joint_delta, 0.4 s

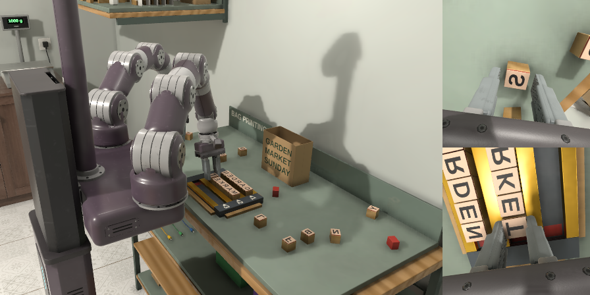R joints -47 50 19 72 -10 48 -36, 390 125 864, 1 -19 -98, -100 -1 -1, 29. L joints 40 53 23 59 0 45 -20, 446 518 853, 0 0 -100, -35 94 0, 44. Torso joints 721. Base. Camera -261 -966 1526, 49 78 -40, 85 -53 2

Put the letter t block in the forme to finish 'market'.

R503502502500499496499510 L500516500491500493500460 B500500500
